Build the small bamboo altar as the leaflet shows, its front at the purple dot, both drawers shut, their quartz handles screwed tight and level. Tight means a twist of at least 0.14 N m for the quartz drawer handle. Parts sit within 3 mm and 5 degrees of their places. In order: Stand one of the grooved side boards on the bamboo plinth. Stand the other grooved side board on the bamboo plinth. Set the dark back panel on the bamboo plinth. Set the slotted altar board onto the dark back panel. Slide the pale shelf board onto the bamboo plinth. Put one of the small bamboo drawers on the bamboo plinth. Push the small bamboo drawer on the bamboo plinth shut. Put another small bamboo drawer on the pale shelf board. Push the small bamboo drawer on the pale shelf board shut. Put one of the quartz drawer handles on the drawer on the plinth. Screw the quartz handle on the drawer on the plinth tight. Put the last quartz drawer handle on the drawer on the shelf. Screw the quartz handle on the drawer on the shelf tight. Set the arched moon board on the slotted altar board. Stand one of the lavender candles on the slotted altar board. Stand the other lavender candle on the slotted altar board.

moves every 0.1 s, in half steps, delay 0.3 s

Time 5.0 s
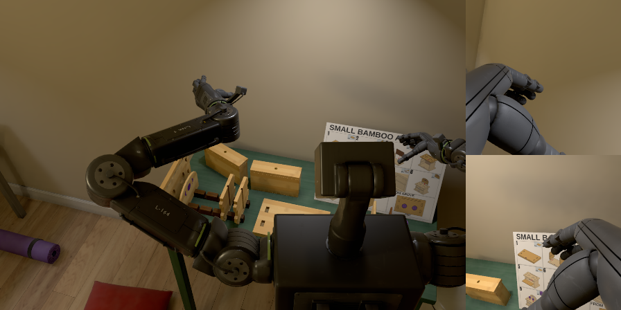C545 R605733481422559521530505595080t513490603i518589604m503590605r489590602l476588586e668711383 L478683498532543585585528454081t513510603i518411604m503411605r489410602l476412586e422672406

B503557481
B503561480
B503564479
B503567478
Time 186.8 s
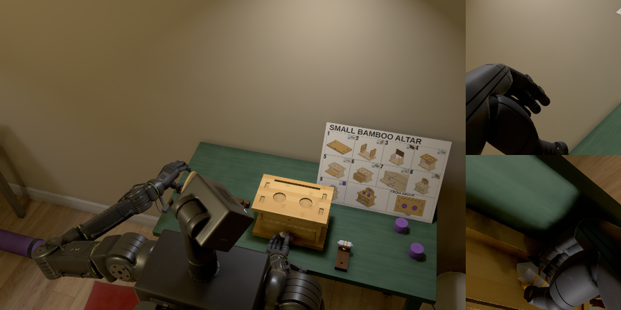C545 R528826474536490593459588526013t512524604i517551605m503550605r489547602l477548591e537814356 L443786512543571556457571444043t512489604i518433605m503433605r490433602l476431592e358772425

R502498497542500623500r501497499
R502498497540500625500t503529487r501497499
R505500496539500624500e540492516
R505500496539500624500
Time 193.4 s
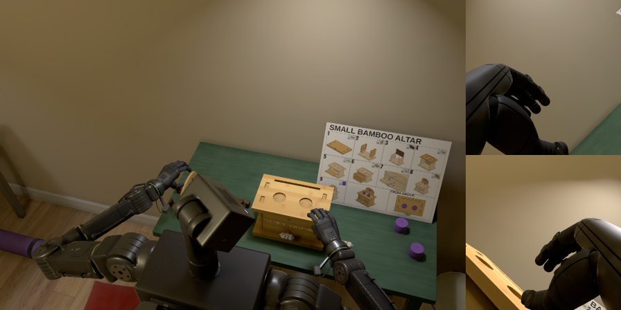C545 R549786461472562573479422559030t513518605i517560605m504561605r490561602l477562591e588774345 L444786512543571556457571444043t512489604i518433605m503433605r490433602l476431592e358772425

R577542514428524502500
R573560514432530497500
R561584513439538490500
R550602512446544483500
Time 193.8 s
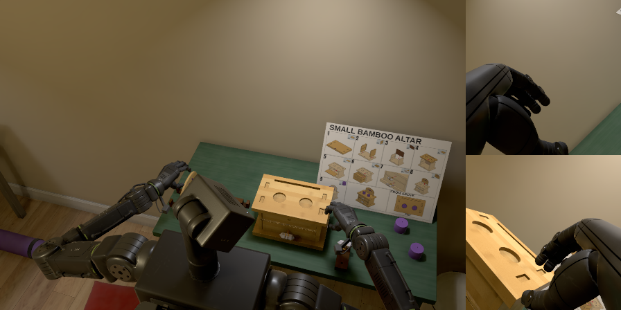C545 R565790462473589536489460591030t513518605i517560605m504561605r490561602l477562591e594768353 L444786512543571556457570444043t512489604i518433605m503433605r490433602l476431592e358772425

R534608511458544476500
R520602509469540471500
R508578506482530473500
R502554504490522479500
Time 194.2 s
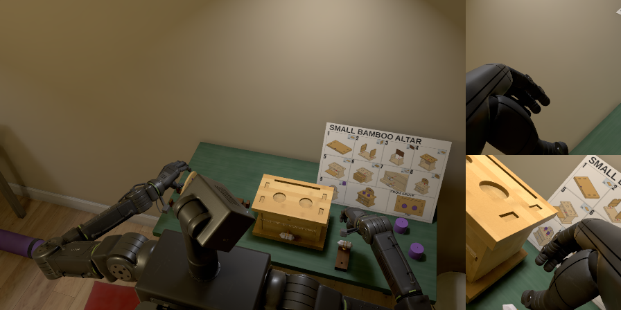C545 R575804464483598511508491599030t513518605i517560605m504561605r490561602l477562591e593773364 L444786512543571556457570444043t512489604i518433605m503433605r490433602l476431592e358772425

R499530502
hold
R498504499499500497500
R499500497
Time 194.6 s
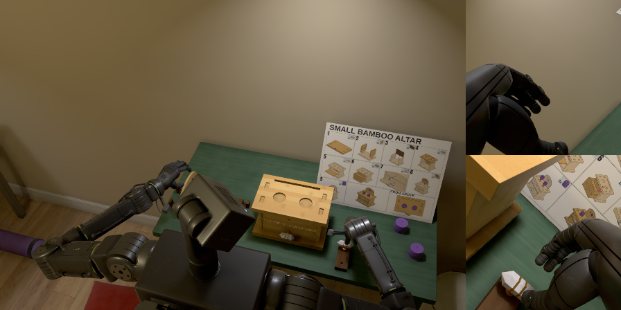C545 R578818465498600501526500597030t513518605i517560605m504561605r490561602l477562591e589780369 L444786512543571556457570444043t512489604i518433605m503433605r490433602l476431592e358772425

hold
hold
hold
R498504499500502500500
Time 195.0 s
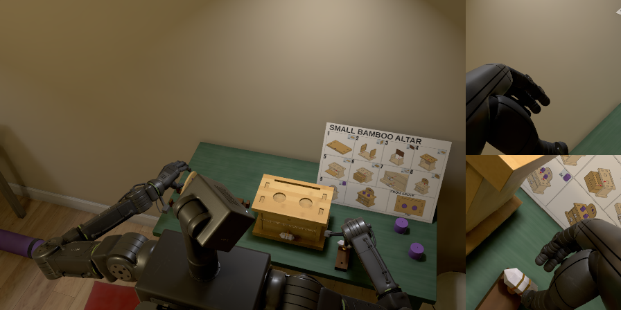C545 R578819465499600500526500596030t513518605i517560605m504561605r490561602l477562591e589780369 L444786512543571556457571444043t512489604i518433605m503433605r490433602l476431592e358772425

R498512499
R497522501
R498528499498502499500
R498530499
R497526498t500503500i500499500m500498500r500496500l500497500
R498518499t500506500i500496500m500495500r500494500l500494500
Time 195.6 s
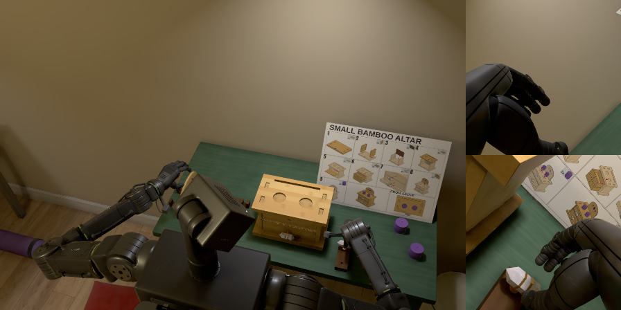C545 R577821465500600500527500596030t513518605i517560605m504561605r490561602l477562591e588782369 L444786512543571556457570444043t512489604i518433605m503433605r490433602l476431592e358772425

R499510497r500494500
Rt500505500m500495500r500494500l500495500
R499502497t500504500i500497500m500495500r500494500l500495500
Rt500504500i500497500m500495500r500494500l500495500
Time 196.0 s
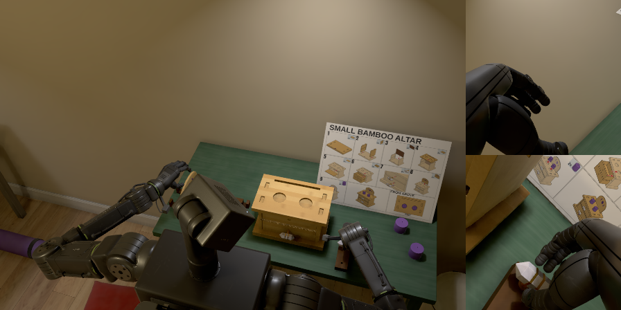C545 R577826465500600499528501596023t513522605i517558605m504558605r490557603l477558592e587784369 L444786512543571556457571444043t512489604i518433605m503433605r490433602l476431592e358772425

Rt500505500i500497501m500495500r500494500l500495500
Rt500500499i500496501m500501500r500494499l500495500
Rt500507498i500498499m500499499r500500499l500499500
Rt501519493i500493497m500496498r500502500
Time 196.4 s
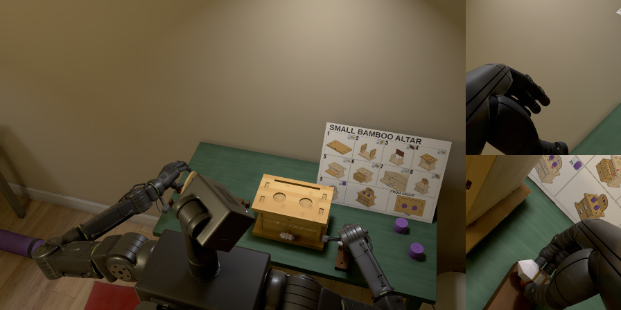C545 R577826465500600499528501596015t513526605i517555605m504553606r489549603l477552592e587784369 L444786512543571556457570444043t512489604i518433605m503433605r490433602l476431592e358772425

Rt503529488i500488495m500492497
R500488500t503528487i499486495r501496499e497492501 L499488497e500490500
R500472500i499484494m500490496r501494498e497476501 L499472497e500474500
R498454499t502526488e500458500 L499454497e499456502
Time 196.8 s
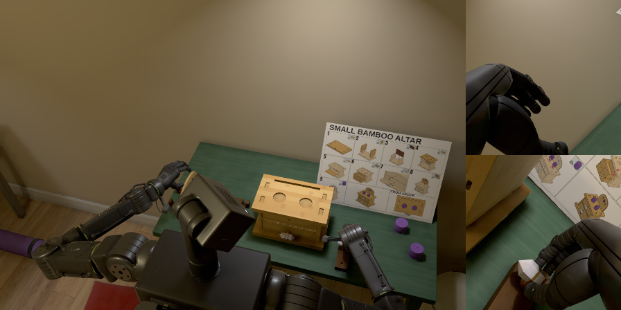C545 R577826465500600499528501596013t513528604i518554605m504553605r489550603l477550592e587784369 L444786512543571556457571444043t512489604i518433605m503433605r490433602l476431592e358772425

R499442497r500496498l500499500e502450501 L499442497e498446503
R499438497r500498499e503448499 L499438497e497442505
R501442498e502450501 L499442497e498446503
R501454498e498454499 L499454497e502454501
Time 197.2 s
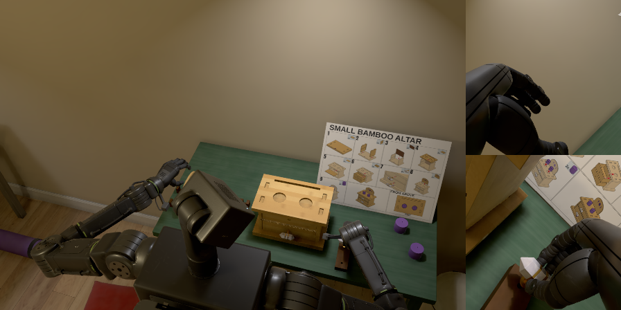C545 R577819465500600499528501596012t514529604i517555605m503553605r490548602l477550592e587778369 L444780512543571556457570444043t512489604i518433605m503433605r490433602l476431592e358766426

R500472500e496464499 L498472499e505470496
R498488499
Rt500526488
hold
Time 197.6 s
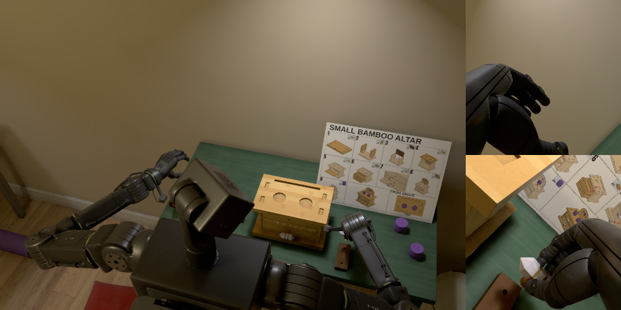C545 R577811465500600499528501596012t514529604i517555605m503553605r489548602l477550592e587769369 L444771512543571556457570444043t512489604i518433605m503433605r490433602l476431592e358757426

hold
hold
R496494488500492500500
R494492477498480499500
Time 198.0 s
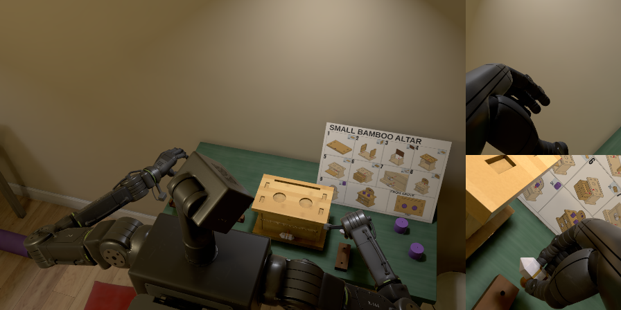C545 R577811465500600499528501596012t514529604i517555605m503553605r489548602l477550592e587769369 L443771512543571556457570444043t512489604i518433605m503433605r490433602l476431592e358757425

R488492460496462499500t499526488
R487496448494446498500
R485500441495436497500
R486504439496430495500
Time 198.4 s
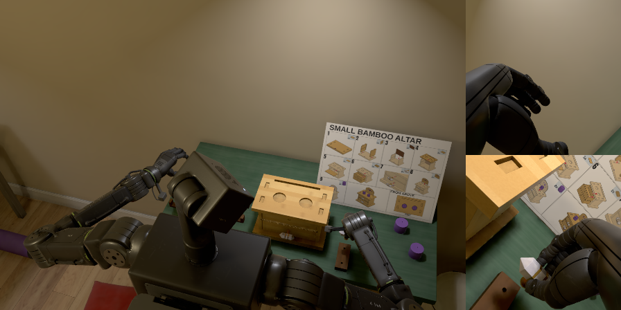C545 R576810462501600498517502598012t514529604i517555605m503553605r489548602l477550592e589765366 L443771512543571556457571444043t512489604i518433605m503433605r490433602l476431592e358757425

R488506443500428490500
R489510449505426486500
R491512457508428481500
R492516463510430478500
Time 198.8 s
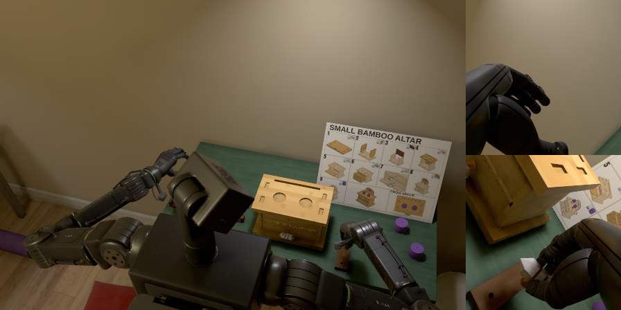C545 R574811451507600498471504596012t513529604i517555605m503553605r489548602l477550592e594753359 L444771512543571556457571444043t512489604i518433605m503433605r490433602l476431592e358757425

R492518470513432475500 L499498497
R491518474518434471500
R489518480520436468500t499525489m501490496
R487520487522438464500
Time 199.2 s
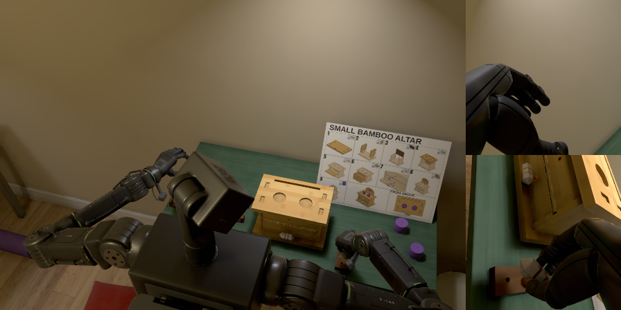C545 R573813446518598508438505578012t513529604i517555605m503553605r489548602l477550592e596746356 L444771512543571556457571444043t512489604i518433605m503433605r490433602l476431592e358757425

R486518493523442460500
R482516498522444457500
R476514503523448453500
R471512507524450451500
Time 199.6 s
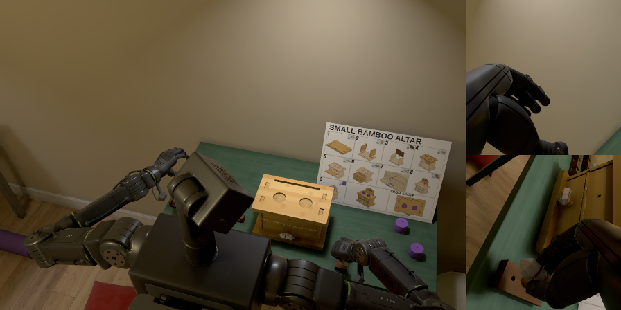C545 R571817444531590530414513550012t513528604i517554605m504553605r489548602l477550592e597745355 L444771512543571556457570444043t512489604i518433605m503433605r490433602l476431592e358757425

R469510510523452448500
R465508512522454447500
R460504516520456443500
R453500519518458442500
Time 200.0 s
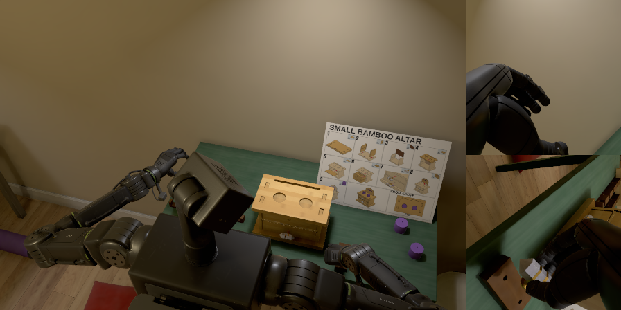C545 R567819446542573554409534525012t513528604i517554605m504553605r489549602l477550592e595749355 L444771512543571556457570444043t512489604i518433605m503433605r490433602l476431592e358757425

R449496521517460439500
R444492522514462437500
R438488523513464436500
R434484525511466435500
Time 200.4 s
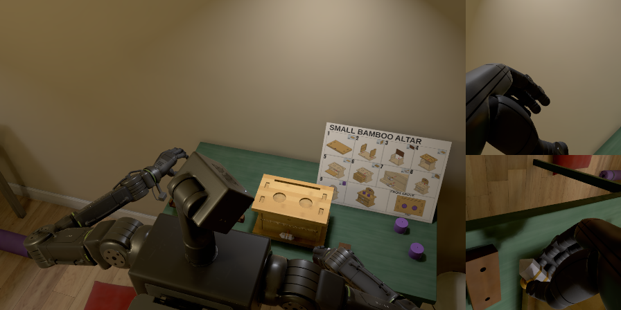C545 R560819450547549573423563507012t513528604i517554605m504553605r489549602l477550592e591759357 L444771512543571556457570444043t512489604i518433605m503433605r490433602l476431592e358757425

R429480526506468434500
R424476526503470432500
R418470524500472432500
R413466525501472435500e421576552
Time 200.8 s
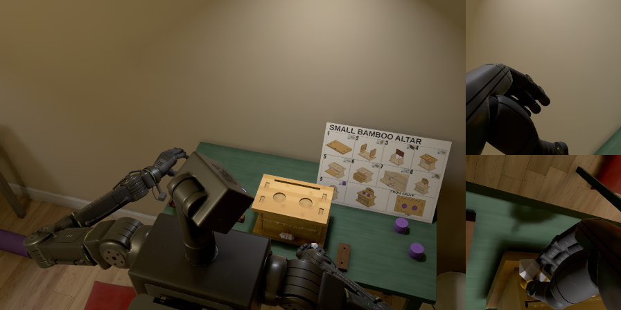C545 R548816455544525586453588498012t512528604i517554605m504553605r489549602l477550592e584772363 L444771512543571556457570444043t512489604i518433605m503433605r490433602l476431592e358757425

R416466523499476441500e360606496
R426470520496480446500e319610456
R450482517495488458500e330584454
R476496525496494471500e382546477
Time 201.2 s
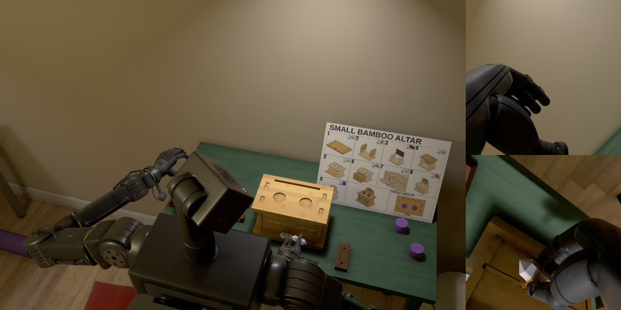C545 R533809461535509593492600494012t512528604i517554605m504553605r489549602l477550592e569786371 L444771512543571556457570444043t512489604i518433605m503433605r490433602l476431592e358757425

R496508531e431522499
R507514532e462512506
R510512521501500498500e481506504
hold
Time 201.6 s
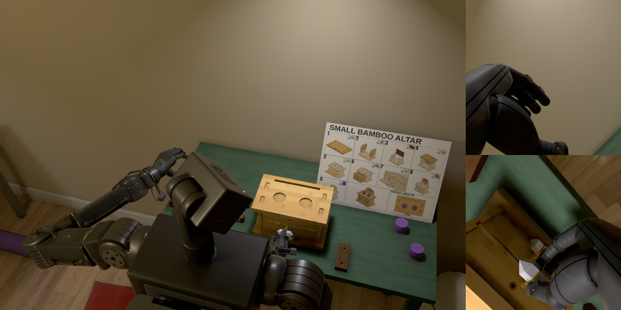C545 R526807465530505595513599491012t512528604i517554605m504553605r489549602l477550592e545797366 L443771512543571556457571444043t512489604i518433605m503433605r490433602l476431592e358757425

hold
hold
hold
hold
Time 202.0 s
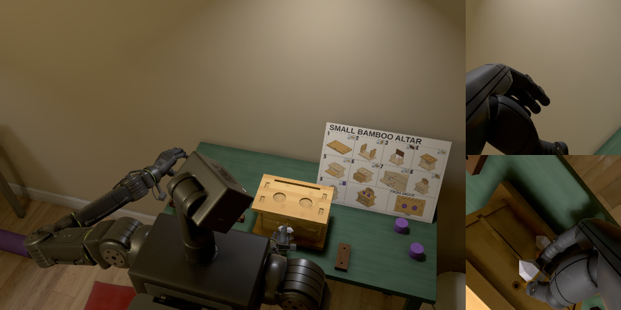C545 R527809468530504595514599491012t512528604i517554605m504553605r489549602l477550592e543798367 L443771512543571556457571444043t512489604i518433605m503433605r490433602l476431592e358757425

R503500502502500504500e495502497
R505500503504500508500e490502490
R505502506506500509500
R507502505506500509500e486502488
R507502507505500506500e489502495
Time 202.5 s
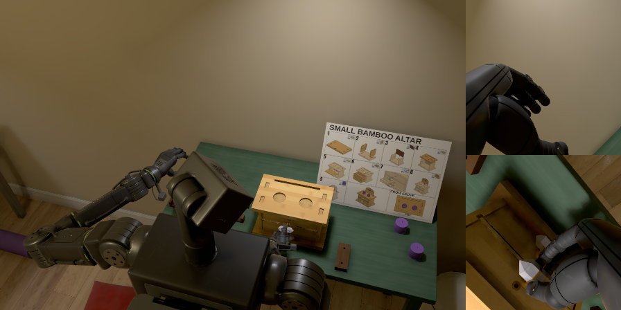C545 R527809469530504595511599493012t512528604i517554605m504553605r489549602l477550592e542798366 L443771512543571556457571444043t512489604i518433605m503433605r490433602l476431592e358757425

R506500509
R505500511
R505498511
R504498508
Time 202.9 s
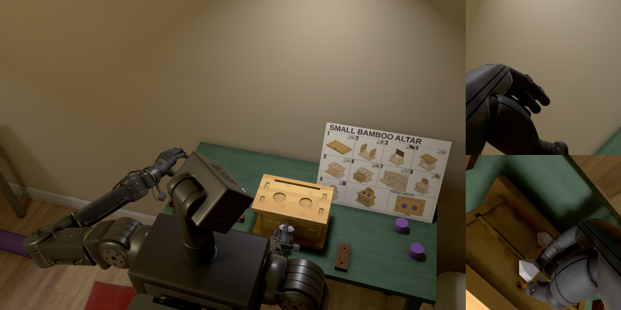C545 R528810471530502595508600495012t512528604i517554605m504553605r489549602l477550592e540799365 L443771512543571556457571444043t512489604i518433605m503433605r490433602l476431592e358757425

R504500505
R503500502
hold
hold
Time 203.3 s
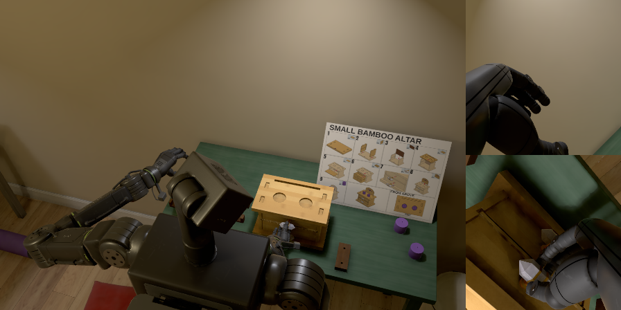C545 R529809472530502595508600495012t512528604i517554605m504553605r489549602l477550592e540799367 L443771512543571556457571444043t512489604i518433605m503433605r490433602l476431592e358757425

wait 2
R501500498
R501502498
R502504497m500489495
hold
R501502498499500502500
hold
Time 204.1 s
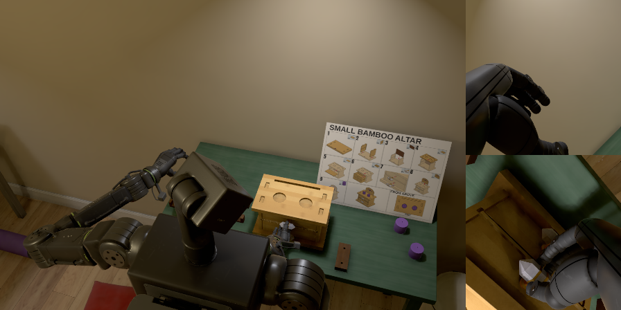C545 R529810472530502595508600496012t512528604i517553605m504552605r489549602l477550592e540799367 L443771512543571556457571444043t512489604i518433605m503433605r490433602l476431592e358757425

hold
hold
R501502498513500541500t501529487i500485494
R499502497525500580500e522492454
R501502496535500609500
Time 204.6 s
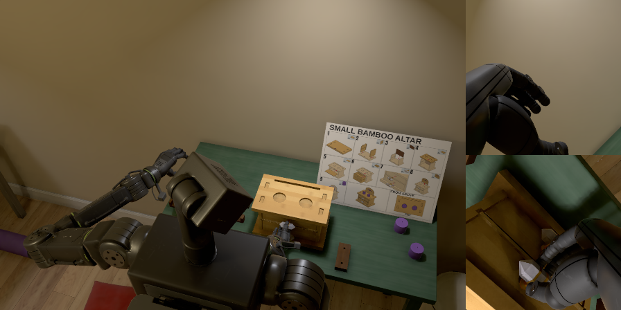C545 R529810472530502595508600496012t512527604i517553605m503552605r489548602l477550592e540799367 L443771512543571556457571444043t512489604i518433605m503433605r490433602l476431592e358757425

R501502496538500618500t502530486
R499502497538498621500e548478448
R499502497538498621500
R501500498538500621500
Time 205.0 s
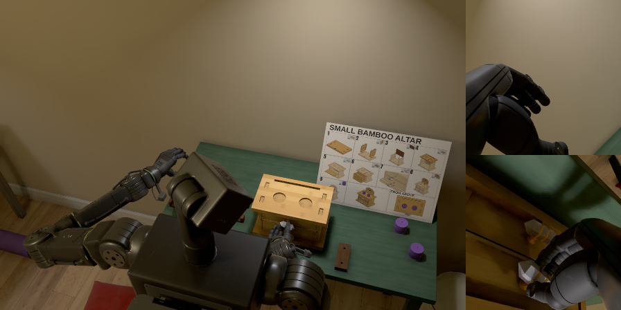C545 R528810472529501596454588513012t511527605i517552605m503552605r489549602l477550592e545797359 L443771512543571556457571444043t512489604i518433605m503433605r490433602l476431592e358757425

R501500498537500620500
R504500498537502620500
R505500496537502620500
R505500496538502618500
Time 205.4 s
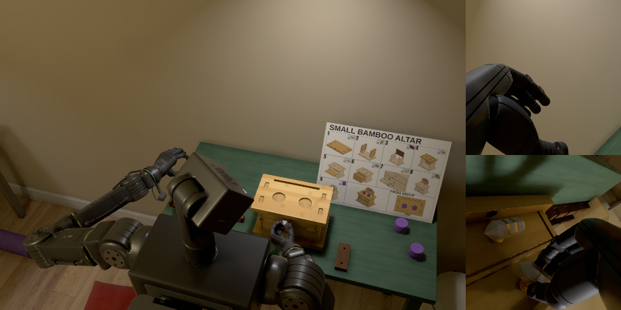C545 R528810473528500596406520528012t511527605i517552605m503552605r489549603l477550592e556792354 L444771512543571556457571444043t512489604i518433605m503433605r490433602l476431592e358757425

R504500498538500618500t504530486r501496499
R501500498539500619500
R501500498539500619500
R499500497538500621500
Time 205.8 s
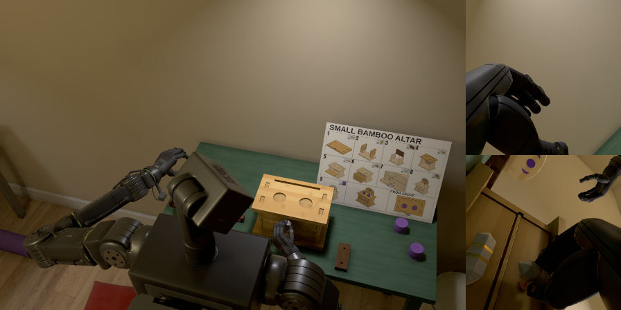C545 R528810473530500595415455527012t511528604i517552605m503552605r489550603l477550592e564789362 L443771512543571556457570444043t512489604i518433605m503433605r490433602l476431592e358757425

R498498499537500613500
R498500499526500579500
hold
hold
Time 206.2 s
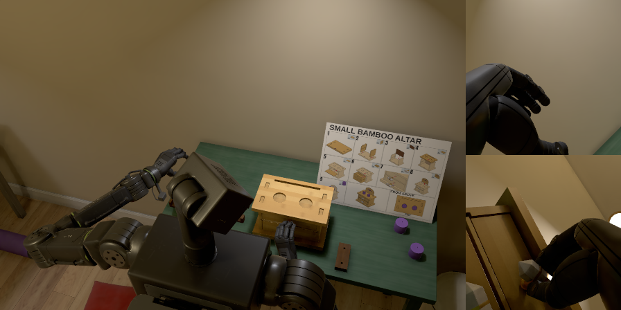C545 R528810473530500595468406510012t512528604i517553605m503553605r490549603l477550592e552795369 L443771512543571556457570444043t512489604i518433605m503433605r490433602l476431592e358757425

hold
Rt505529486m501489494
Rt503523491i500488496m501491496r500497499
R501500498498500496500t501508498i500496499m500497499r500499500
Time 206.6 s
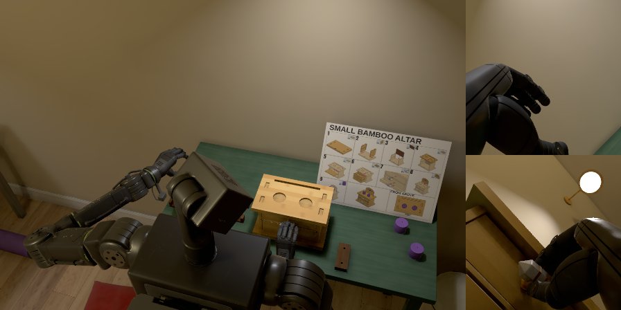C545 R528810473531500595484401505012t512528604i517553605m503553605r490549603l477550592e548797371 L443771512543571556457571444043t512489604i518433605m503433605r490433602l476431592e358757425

R499500497497500491500t499499500i500501500m499500500r500501500l500501500
R501500496495500487500t499499500m499501500r500502500l500502500
R500500493496500485500t499498500i500501500m500502500r500502500l500503500
R496500485496500485500t500498500i500501500m500502500r500503500l500503500
R494498477494500488500t500493500i500505500m500505500r500507500l500507500
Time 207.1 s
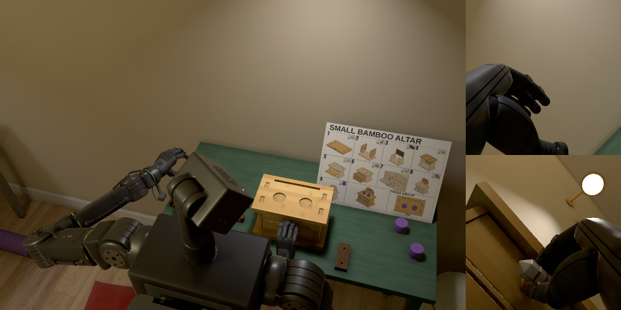C545 R528810472531500595480402507016t512526605i518555605m503554605r489551603l477550592e549797370 L443771512543571556457571444043t512489604i518433605m503433605r490433602l476431592e358757425

R493498471484504491500i500507500m500504500r500508499l500509500
R493496471472508488500t501496500
R494496477466508455500i500501500
R496498485463504416500i500497500
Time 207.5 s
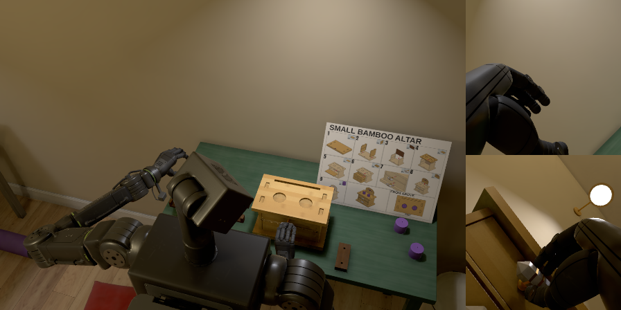C545 R527810469531503595472405512026t512521605i518560605m503559605r489557603l477558592e551796366 L443771512543571556457571444043t512489604i518433605m503433605r490433602l476431592e358757425

R498500492462500389500e541472458
R499500497462500379500
R499500497461500376500
R498498499462498375500
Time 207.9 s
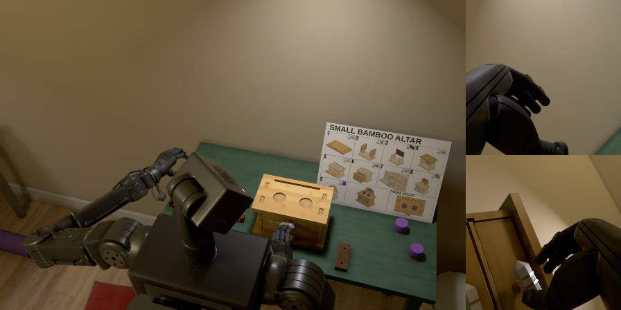C545 R526810467539509592438429533028t512519605i518560605m503559605r489560602l477561592e556793356 L443771512543571556457571444043t512489604i518433605m503433605r490433602l476431592e358757425

R497498498461498376500
R499500497461498376500
R503504495458500377500e353524481
R506506495457502376500e397516502
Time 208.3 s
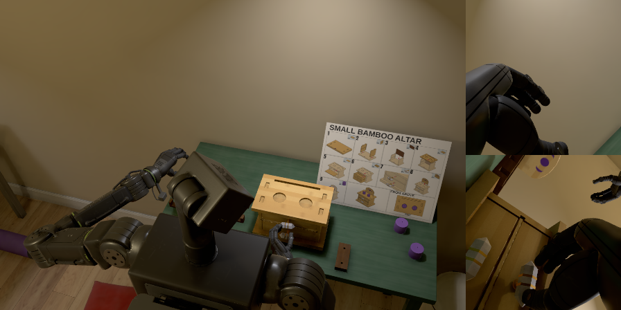C545 R526810467542499591409500542027t512519605i518559605m503559605r489560602l477561592e547793347 L443771512543571556457571444043t512489604i518433605m503433605r490433602l476431592e358757425

R508504496458502377500e450512519
R508502498460502378500e499510533
R507498500462502379500e529512546
R506496499464504383500e529512554
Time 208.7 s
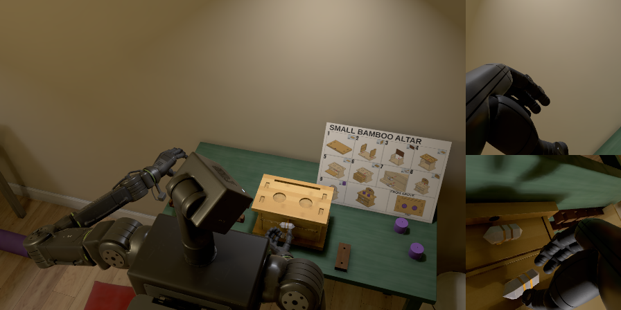C545 R526810466537491593438572531027t512519605i518559605m503559605r489560602l477561592e528796346 L443771512543571556457571444043t512489604i518433605m503433605r490433602l476431592e358757425

R506496509473502409500
R506496519483502440500
R506498526492500470500
R506500526t500504500i500497500m500497500r500497500l500497500e514504536
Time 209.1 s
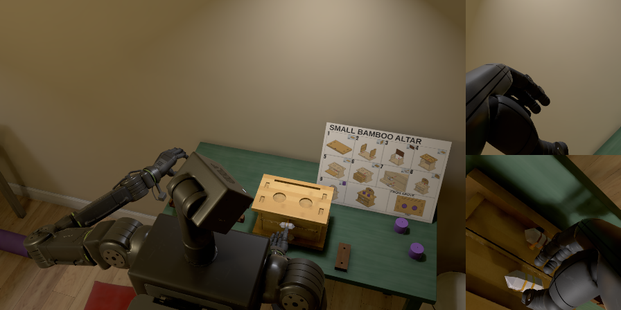C545 R527810467530488595502599512027t512519605i518559605m503559605r489560602l477561592e532798354 L443771512543571556457570444043t512489604i518433605m503433605r490433602l476431592e358757425

R506500519t500506500i500492500m500491500r500492500l500491500
R507500512i500490500m500494500r500490500
R504500505502500504500t500505500i500495500m500494500r500495500l500495500
R502498501501500506500t500501500i500499500m500499500r500495500l500495500
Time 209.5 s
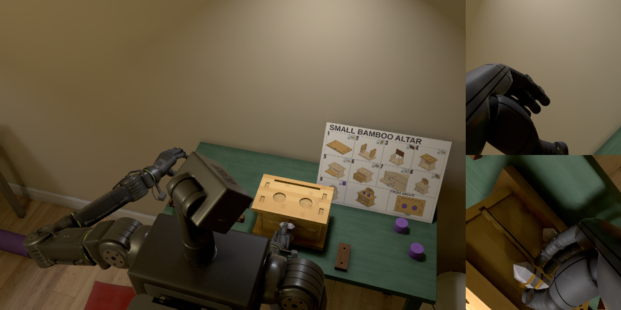C545 R528810472529488595515599508021t513522605i518556605m503556606r489557602l477558592e534799360 L443771512543571556457571444043t512489604i518433605m503433605r490433602l476431592e358757425

R501498498504500512500t501513496i500494498m500496499r500496500l500496500
R500498500507500525500t503525490i499488495m501493497
R500500500519500554500t504531485i499483493m501490495r501495498
R500500500527500584500r501495498l500499500
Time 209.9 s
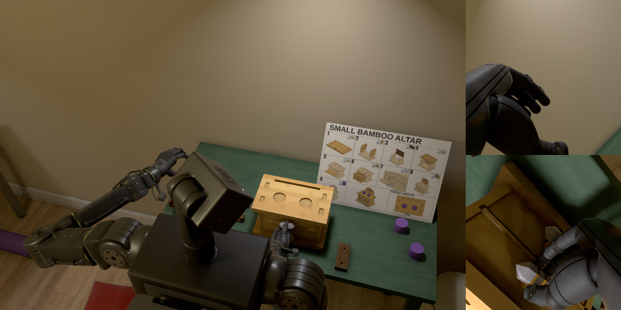C545 R528810472529488595512599509015t512525605i518552606m503553606r489549602l477550592e534799361 L443771512543571556457571444043t512489604i518433605m503433605r490433602l476431592e358757425

R501500498535500604500t504531485i499483493m500489495l500498500
R501498498537500613500m500490496e526488462
R501498498537498615500
R501498498537498615500
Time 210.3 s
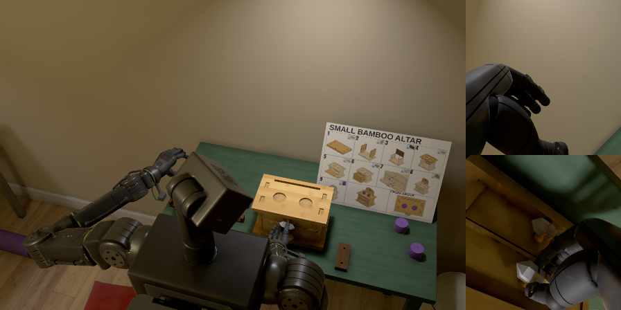C545 R528810473536489593461589525012t513526604i517551605m503552605r490547602l477548592e537798357 L443771512543571556457571444043t512489604i518433605m503433605r490433602l476431592e358757425

R501498498537500615500
R502498497536500614500
R504500498536500614500t503530486
R504500498538500614500
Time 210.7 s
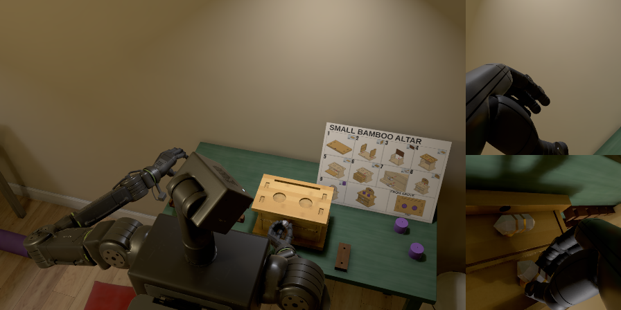C545 R528810473540495591419544538012t513527604i516552605m503552605r490547602l477547592e543796352 L443771512543571556457571444043t512489604i518433605m503433605r490433602l476431592e358757425

R504500498537500615500e526498523
R504500498537500615500t502529486r500497499
R504502498536500614500
R504502498537500613500
